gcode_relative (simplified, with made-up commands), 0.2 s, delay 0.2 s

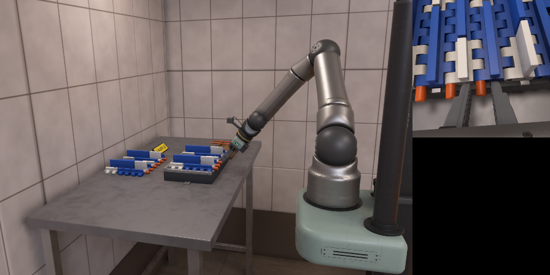R 445 -387 55, 64 -2 -77, -3 -100 0, 24. Base. Camera 149 1017 507, 25 -94 -24, -97 -25 -2

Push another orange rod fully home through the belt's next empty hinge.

G91 G1 X-12.5 Y-28.9 Z14.2 A-1.0 B0.0 C0.0 S24.4
